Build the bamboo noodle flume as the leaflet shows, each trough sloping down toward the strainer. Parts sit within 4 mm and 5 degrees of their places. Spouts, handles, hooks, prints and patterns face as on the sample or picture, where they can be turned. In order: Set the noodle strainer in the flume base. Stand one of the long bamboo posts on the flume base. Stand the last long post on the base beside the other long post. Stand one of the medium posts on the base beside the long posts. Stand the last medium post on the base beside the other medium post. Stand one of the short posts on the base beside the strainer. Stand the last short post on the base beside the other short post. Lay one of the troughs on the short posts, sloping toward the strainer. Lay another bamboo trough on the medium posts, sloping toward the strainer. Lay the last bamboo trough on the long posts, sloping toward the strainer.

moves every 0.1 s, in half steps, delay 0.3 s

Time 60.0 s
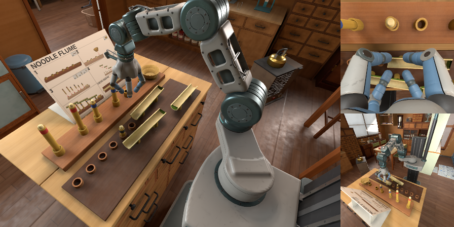C549 R464635397496600503597503524039t500471657i530500657m500529657r471500657e525542364

R488524406
R491530432
R495530460
R499520483
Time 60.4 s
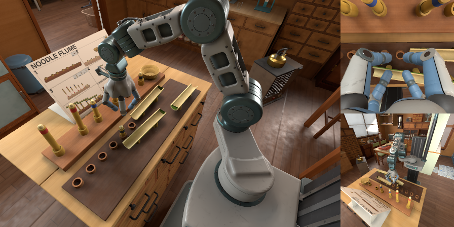C549 R461639375498600502597502524039t500471657i530500657m500529657r471500657e522539355

hold
hold
hold
R500516500e500512503
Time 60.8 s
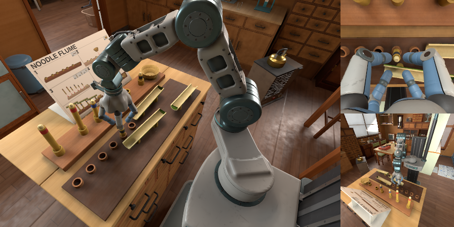C549 R459645364499600502597501524039t500471657i530500657m500529657r471500657e519540351

R500534500t500503500i496500500m500497500r503500500
R500548500t500503499i493500498m500494498r507500498
R497554500t500503500i496500500m500497500r504500500
R500548500t500503501i496500501m500497501r503500501
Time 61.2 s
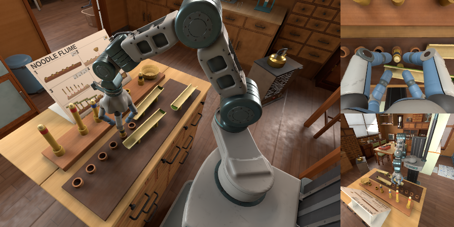C549 R459646364499600501597501524039t500471657i530500657m500529657r471500657e519541351

R501534502r502500501
R500518500498500501500t500504501i496500501m500497501r504500501
Rt500505500i495500500m500495500r505500500
R500500500t500505500i494500500m500495500r505500500
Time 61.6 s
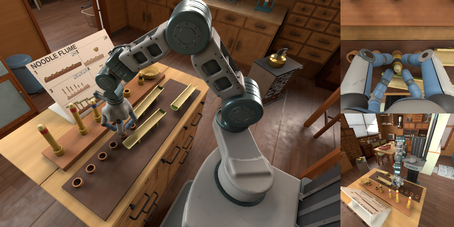C549 R459657364499600501597501524032t500475657i524500657m500525657r475500657e514545352

Rt500506500i494500500m500495500r505500500
Rt500505500i497500500m500495500r503500500
Rt500503498i494500497m500495498r506500497
Rt500510494i482500490m500484491r517500491
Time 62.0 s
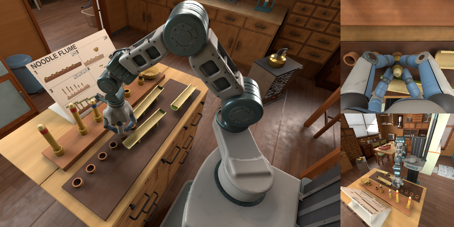C549 R459659364498600501597501524022t500480658i519500658m500521658r480500658e513546353

R500496500t500517490i472500483m500474484r527500484
R500478500t500519489i470500480m500471481r530500481
R501456502m500472482
R500440510i471500481
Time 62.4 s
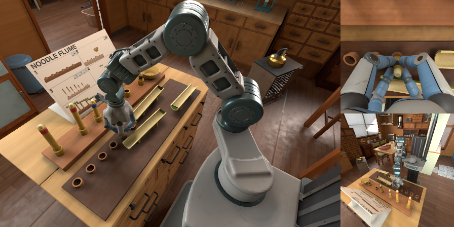C549 R459659364498600501597501524017t500482657i518500658m500518658r482500658e513546353

R498434523t500517490
R495440551
R495450579
R494456593
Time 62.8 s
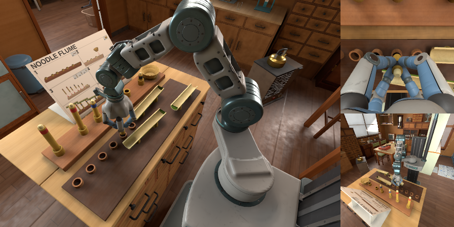C549 R459651365498600501597502524015t500483656i517500657m500518657r482500657e517543352

R494460593
R492466594
R492476597
R492486600e483532545
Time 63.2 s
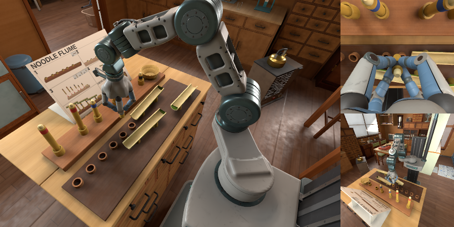C549 R458639380498600500597502524015t500483656i517500657m500518657r482500657e520541358

R492496600e478540549
R493506602e474542550
R492514597e471548550
R493526583
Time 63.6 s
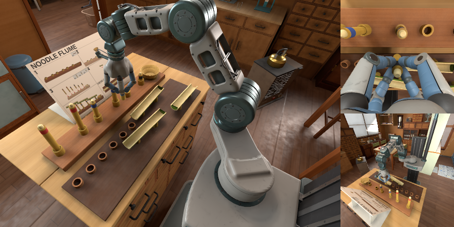C549 R457634401499600500597501524015t500483656i517500657m500518657r482500657e517546367

R495534566
R497538541
R498538520
R499522508
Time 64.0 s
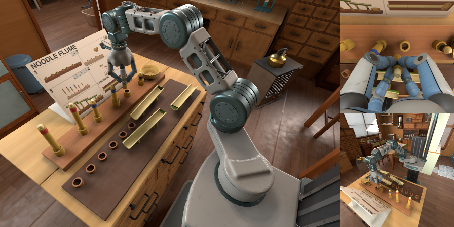C549 R455637421499600500597501524015t500483656i517500657m500518657r482500657e511556377

hold
hold
R500500497
hold
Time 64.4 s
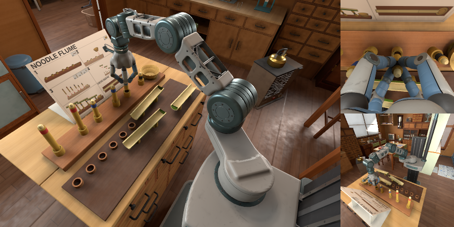C549 R455644427499600500597501524015t500483656i517500657m500518657r482500657e509562381

R500502500
R500510500499500496500
R500520497499500493500
R497526497
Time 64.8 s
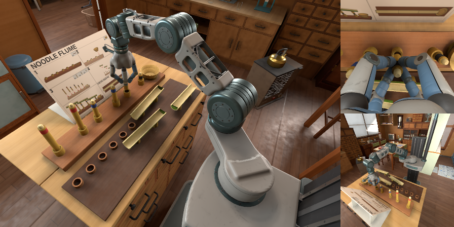C549 R455644427498600501597501524015t500483656i517500657m500518657r482500657e509562381

R499524498
R501522502
R502528499
R502536499
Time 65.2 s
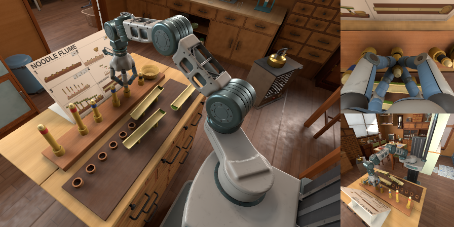C549 R455647427502600500597498524015t500483656i517500657m500518657r482500657e506564381

R502538499
R502536499
R502534499
R502524499
